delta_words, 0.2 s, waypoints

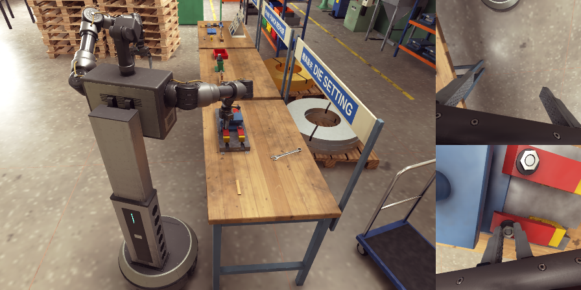R 67 1062 1536, 0 100 -1, 53 0 -85, 18. L -480 716 1717, 0 100 0, -97 0 24, 110. Base. Camera 1163, 1 62 78, 100 -1 0

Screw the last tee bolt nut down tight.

R up 5 cw 30 close 18 L left 1 near 1 tipaway 0 B500500500
